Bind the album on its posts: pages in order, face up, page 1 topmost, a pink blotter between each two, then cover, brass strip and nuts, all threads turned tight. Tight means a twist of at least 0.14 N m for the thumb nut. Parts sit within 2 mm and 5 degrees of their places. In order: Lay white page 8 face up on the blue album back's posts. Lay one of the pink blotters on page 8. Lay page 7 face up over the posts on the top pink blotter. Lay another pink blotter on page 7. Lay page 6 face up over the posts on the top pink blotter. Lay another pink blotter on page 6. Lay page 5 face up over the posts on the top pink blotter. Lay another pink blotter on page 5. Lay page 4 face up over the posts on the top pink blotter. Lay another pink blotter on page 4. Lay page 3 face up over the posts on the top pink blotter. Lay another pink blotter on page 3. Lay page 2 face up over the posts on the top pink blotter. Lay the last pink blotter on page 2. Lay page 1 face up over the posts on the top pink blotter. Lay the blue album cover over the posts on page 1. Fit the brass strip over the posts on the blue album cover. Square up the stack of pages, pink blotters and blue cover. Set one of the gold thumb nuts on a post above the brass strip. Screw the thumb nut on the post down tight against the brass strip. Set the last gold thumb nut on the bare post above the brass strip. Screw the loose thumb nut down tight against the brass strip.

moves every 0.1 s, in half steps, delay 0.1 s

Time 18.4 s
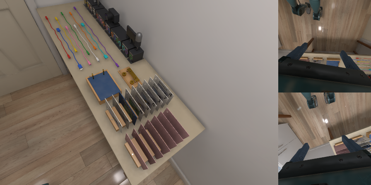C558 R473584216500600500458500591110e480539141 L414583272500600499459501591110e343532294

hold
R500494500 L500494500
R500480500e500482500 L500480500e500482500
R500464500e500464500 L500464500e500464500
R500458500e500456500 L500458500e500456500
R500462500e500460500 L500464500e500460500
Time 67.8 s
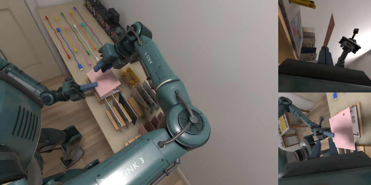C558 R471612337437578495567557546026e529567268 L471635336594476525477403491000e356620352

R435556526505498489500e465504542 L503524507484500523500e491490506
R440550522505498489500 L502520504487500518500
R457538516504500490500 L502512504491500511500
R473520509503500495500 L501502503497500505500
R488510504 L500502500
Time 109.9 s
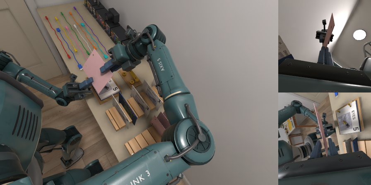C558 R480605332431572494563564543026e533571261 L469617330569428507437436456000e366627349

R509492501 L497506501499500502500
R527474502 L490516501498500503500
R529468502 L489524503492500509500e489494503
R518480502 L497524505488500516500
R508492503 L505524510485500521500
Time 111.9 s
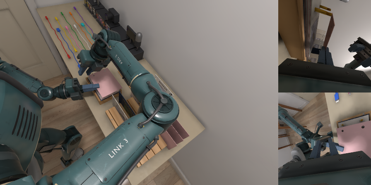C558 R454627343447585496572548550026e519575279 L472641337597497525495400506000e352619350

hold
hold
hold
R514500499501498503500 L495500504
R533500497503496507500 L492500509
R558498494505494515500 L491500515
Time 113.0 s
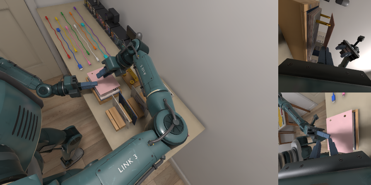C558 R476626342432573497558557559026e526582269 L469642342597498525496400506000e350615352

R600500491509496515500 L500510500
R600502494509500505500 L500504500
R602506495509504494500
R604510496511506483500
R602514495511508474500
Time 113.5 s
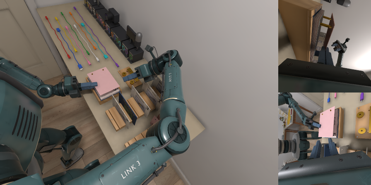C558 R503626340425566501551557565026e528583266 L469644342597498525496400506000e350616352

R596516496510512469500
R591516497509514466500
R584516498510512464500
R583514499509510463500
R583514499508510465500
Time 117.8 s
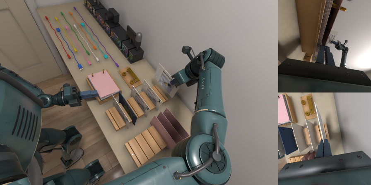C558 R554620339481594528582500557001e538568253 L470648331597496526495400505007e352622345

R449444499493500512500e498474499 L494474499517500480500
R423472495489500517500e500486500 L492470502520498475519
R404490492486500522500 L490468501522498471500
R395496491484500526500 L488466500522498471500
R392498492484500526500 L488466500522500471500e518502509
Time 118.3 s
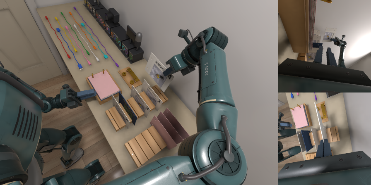C558 R537607337469593520581515556001e538562253 L468641330593473525475404488019e354624345

R391498489483500524500 L488468500522500471500e521504508
R390498491483500524500 L488468500522498471500e520506505
R392498492484500526500 L488468497521498470500
R393496490484500526500 L488468500522500471500
R393496490484500526500 L488470500521500473500
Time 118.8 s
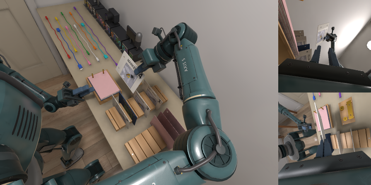C558 R507606334448585506575542551001e536564256 L464631330581445517451419469026e359625347

R398496494485500524500 L488474500517498476500
R410498494487500520500 L492480497514498481500
R435498495491500515500 L503480499509500489500
R460498496494500510500 L515478502
R482498498 L526472504501500498500
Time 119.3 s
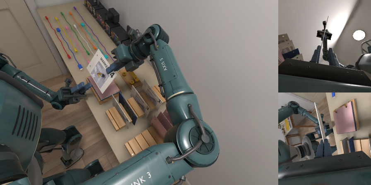C558 R481606332432573494564563544001e534570261 L463624330569428507437436457026e363627348

L533466504
L528472503
L518482502
L507492500
hold
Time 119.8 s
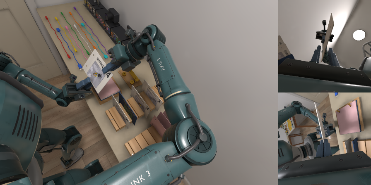C558 R480605331431572494563564543001e534570261 L469617330568427507436436456026e366627348

hold
L500500500500500500474
hold
hold
hold
hold
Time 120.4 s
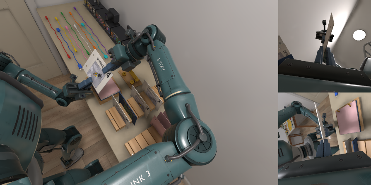C558 R480605332431572494563564543001e534570261 L469617330568427507437436456007e366627348

hold
hold
hold
R500500500498500499525
hold
hold
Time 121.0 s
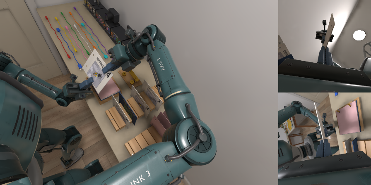C558 R480605331431572494563564544005e533570261 L469617330568427507436436457001e366627348

hold
hold
hold
R509490501 L497506501499500502500e499496506
R525474501 L490516501497500505500
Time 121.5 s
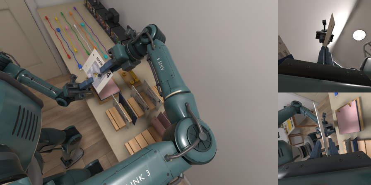C558 R480605332431572494563564543026e533570261 L469617330568427507437436456001e366627348

R529470502 L489522503494500510500
R518480502 L497524505488500516500
R506492501 L504524509483500520500
R502496501 L505526510481500523500
R499502502 L506528509479500527500
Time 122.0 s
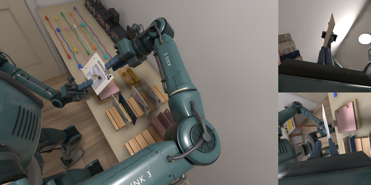C558 R485600332431572494563564543026e534567261 L468623331576437513445426463001e362626348

R493506503 L506528509479500527500
R480518506502500497500 L505528510479500527500e482486506
R461534514503498492500 L504528512479500527500e483486508
R445548520504498490500 L504528509480502525500
R434556523505498489500 L504530509480502525500
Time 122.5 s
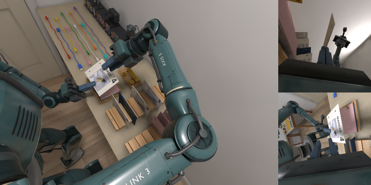C558 R480604334433574494565562544026e532568263 L470631334589462524466408480001e356623348

R431558523504498486500 L504530509479500527500
R429560524504498486500 L504530509479500527500
R430558525505498489500 L503528507481500523500
R436556524505498489500 L501522506486500519500
R448544520505498489500 L501516503489500514500
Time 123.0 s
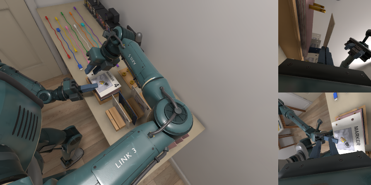C558 R461620340442582495570552548026e524573274 L471639336596489527489401500001e352620348

R464528513504500493500 L501508503493500507500
R481516507502500497500
hold
R500502500 L500500500
hold
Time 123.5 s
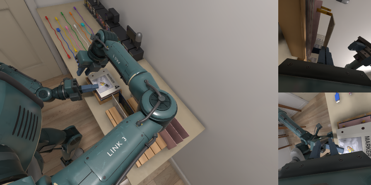C558 R453627343447585497573547550026e519574279 L471641337596497527496400506001e351620348

R500500500
R507500497 L499500502
R516500489502498504500 L497500508
R536498473504496509500 L494500513
R557496457505494515500 L493502515
R572496448506492518500 L495504516
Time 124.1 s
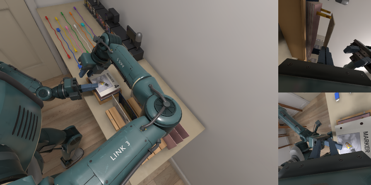C558 R457627340445583497570549552026e523576275 L470641339596497527496400506001e350619349

R578496442506492520500e549520420 L495506516
R579494441507492523500e542520420 L495510511
R579494441506490525500e533524419 L497514505500502500500
R579496441507492523500e526522424 L499512502
R582498440507494519500e522514427 L500506500
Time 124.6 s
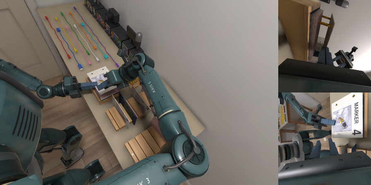C558 R480626323428569497554558561026e537583249 L469644342596497527495400506001e350617351

R583500441508496510500
R582502443508500503500
R584506444507504493500
R587510443508506484500
R587510446509508477500
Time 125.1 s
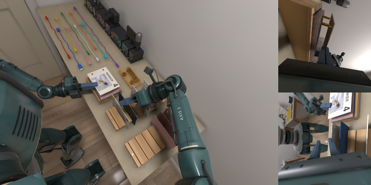C558 R501626309425566502551556565026e541583233 L469644342596497526495400506001e350617350

R585514449508510472500
R582516452508512468500
R579516452509512466500
R578514454508512465500e494472433
R579514455508510465500
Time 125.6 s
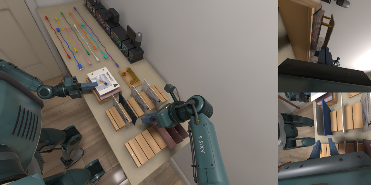C558 R525630295446583515570534563026e541578212 L469644342596497526495400506001e350617350

R579514455508510465500
R581512453508510468500
R567508459508508472500
R546506472505504480500 L500502500
R527504484502502489500
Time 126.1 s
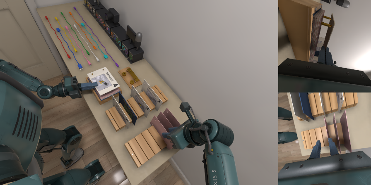C558 R546633283476593527582505558026e538573197 L469644342596497527495400506001e350617350

R511502493500502496500 L500500500
hold
R499500502
hold
hold
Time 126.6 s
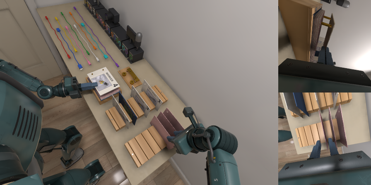C558 R550634281481594528582500557026e537573194 L469644342596497527495400506001e350617350

hold
R501500503
hold
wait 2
R500508500 L500504500
R500518500 L500508500
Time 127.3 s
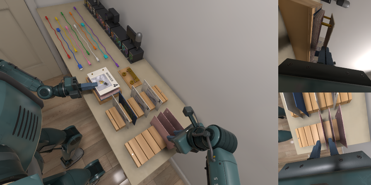C558 R550635282481594528582500557026e537573195 L469645342596497527496400506001e350617350

R500532500 L500510500
R500542500 L500510500
R500536500 L500510500
R500524500 L500508500
hold
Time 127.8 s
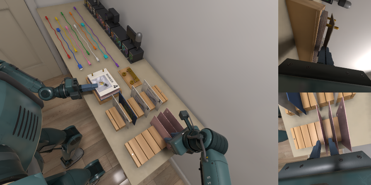C558 R550643282481594528582500557026e537576196 L469647342596497527495400506001e351618350

hold
R500500500500500500474 L500500500500500500510
L500500500500500500507
hold
hold
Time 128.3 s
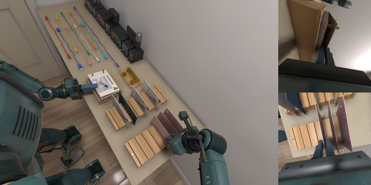C558 R550643282481594528583500557007e537576196 L469647342596497527495400506006e351618350

hold
hold
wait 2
R498486499 L500500493
R500466500 L502500482
R500438500 L502500466
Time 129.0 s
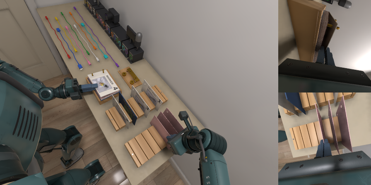C558 R550642282481594528583500556001e537576196 L469647341596497527496400506006e351619350

R500414500 L504500455
R500402500 L504500455500502500500e507514481
R499400502 L504498460503502499500e508512486
R490406508498500503500 L501494475505500496500
R479420515496500507500 L497488489509500489500
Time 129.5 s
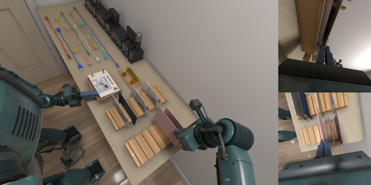C558 R550620282481594528582500557001e537569194 L470647331597497526495400505006e352622344

R458448533494500510500e515480537 L494480499514500481500
R437474548491500515500 L492472502519500474520
R422490558488500519500 L491468504521500473500
R417498562487500520500 L489466503522500471500
R413500564486500522500 L488466500522498471500
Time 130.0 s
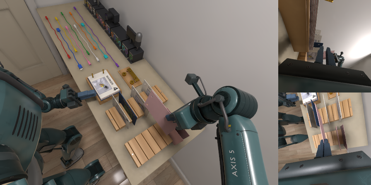C558 R536607292470593521582513556001e541566206 L468641330594476525477403490015e354624345

R413500564486500522500 L488468500522498471500
R414500562486500519500 L488468500522498471500
R416498561486500519500e500498584 L488468500522500471500
R414498562487500520500 L486468501522500471500
R416496563489500521500 L487470499522500471500e522504506
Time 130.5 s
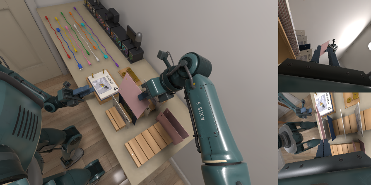C558 R512607308452588508577537552001e543567229 L465632330583447517453417470026e358626346

R416498563486500522500 L488474500519498474500e522502506
R416498563487500520500 L491478499515498479500
R418498560488500519500 L494486499510500487500
R426496555488502519500 L497492501506500494500
R444496541492502514500 L506492501
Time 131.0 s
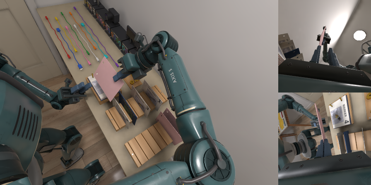C558 R488606325436577497567558546001e537570253 L462625329569428508437435457026e362627347

R466498524496500507500 L515484502
R486500510500500504500 L527472502
L533466504
L528472503
R500500500 L518480502
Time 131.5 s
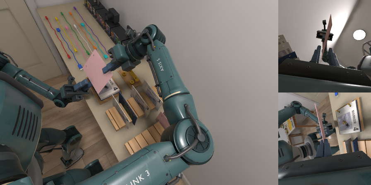C558 R480606332431572494563565543001e533572261 L467620330569428507437436456026e364627348

L509490501
hold
hold
L500500500501500498474
hold
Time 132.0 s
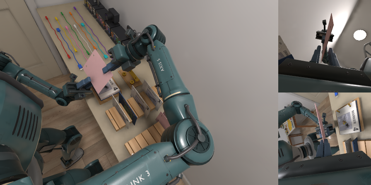C558 R480606332431572494563564543001e533572261 L469617330569428507437436456026e365627349

hold
hold
hold
hold
hold
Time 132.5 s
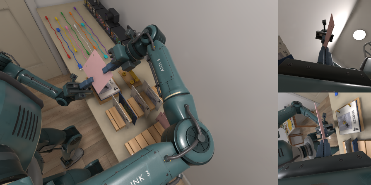C558 R480606332431572494563564544001e533572261 L469617330568427507437436457000e366627349

hold
R500500500498500499525
hold
hold
hold
hold
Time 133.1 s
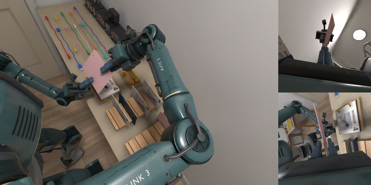C558 R480606332431572493563564543026e533572261 L469617330568427507437436456000e366627349

hold
R509490501 L496506500499500502500
R525474501 L488516500497500505500
R529470502 L489524503492500509500
R521480501 L499524506486500515500
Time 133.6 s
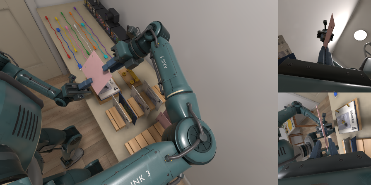C558 R483602332431572494563564543026e533570261 L468619330570429508438434457000e364627348

R509490501 L506524509483500520500e485490502
L508526510483502524500
R496502502 L507528511480502528500
R492508502 L507528511479500527500
R480518506502500497500 L507528511479500527500
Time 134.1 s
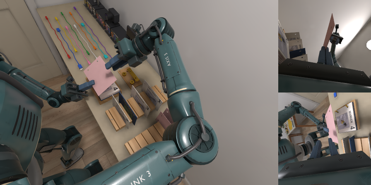C558 R485600332431572493563564543026e533569261 L469627333584448518454416471000e360624348

R461532514503500492500 L507530511479502527500
R445546520504498490500 L505530510479502527500
R434556523505498489500 L505530510480500525500e485490502
R430560525504498486500 L505530508479500527500e486490503
R430560525504498486500 L505530508480500528500
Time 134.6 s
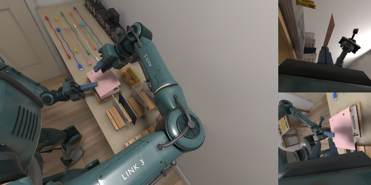C558 R471612337437578495568558546026e530572266 L471635336594475525477403490000e354622348

R430558525506498487500 L504526509483502524500
R434554523505498489500 L503522507484502518500
R448544520504498490500 L502516504489500514500
R466530514503498492500 L502508501495500509500
R482516506
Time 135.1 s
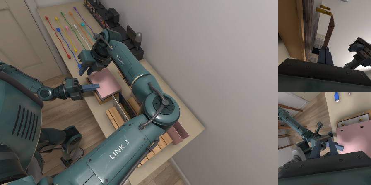C558 R454626343446584496572548550026e520575277 L472641337597497526495400505000e351620348

R494506501
L500500500
hold
hold
R510498495501498506500 L497502505
R525498490504496512500 L494502510
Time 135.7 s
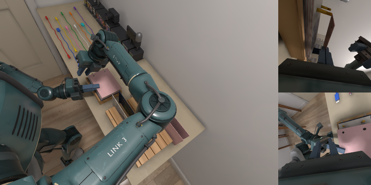C558 R453627343447585497572548550026e519576279 L472641337597497526496400505000e351620348

R548498480506492520500 L492500514
R566494470508488526500 L491502515
R579492464509488531500 L491504515
R583494464512490531500 L491506515
R586498464511494523500 L495510509
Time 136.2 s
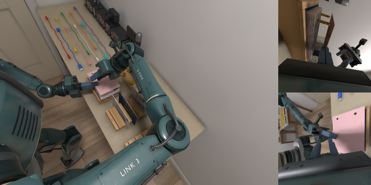C558 R470626336429570497555558560026e527583267 L470642341597497525496400505000e350617350

R588500465510496514500 L498514503
R589506466511502497500 L500512500
R591512467512508484500
R581512472511510474500 L500502500
R572514479510510469500
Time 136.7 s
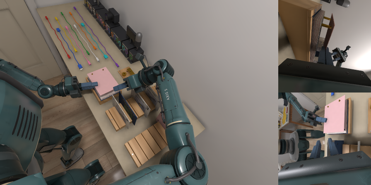C558 R494627327429570506556551565026e536586250 L469644342597497526496400505000e350617350

R564516481508510468500
R561516481508512468500
R560514483509512466500e515472457
R559512485509510466500
R557512484508510468500
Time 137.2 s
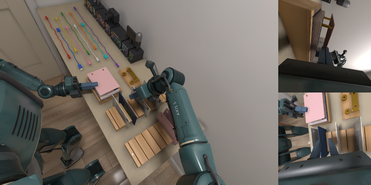C558 R512631322456587520575524562026e541579237 L469644342597497526496400505000e350617350

R555512483508510468500
R548510487506508471500
R534506490504506479500
R518504494502504489500
hold
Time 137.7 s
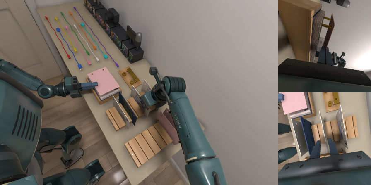C558 R524634319480594528582501557026e542575229 L469644342597497526496400505000e350617350

hold
hold
R500508500 L500504500
R500518500 L500506500
R500532500 L500508500
R499542497 L500510500
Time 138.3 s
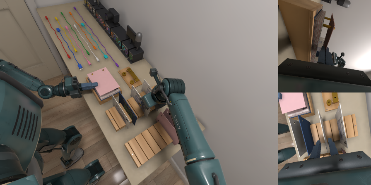C558 R524636319481594528583500556026e542576228 L469645342597497526496400505000e350617350

R499536497 L500510500
R500522500 L500506500
R500510500 L500504500
hold
hold
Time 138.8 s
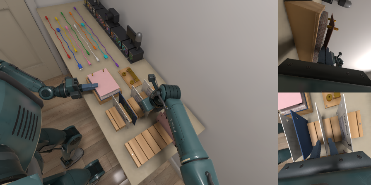C558 R524643318480594528583500556026e542580228 L469647342597497526496400505000e351618350

R500500500500500500474 L500500500500500500510
L500500500500500500508
hold
hold
hold
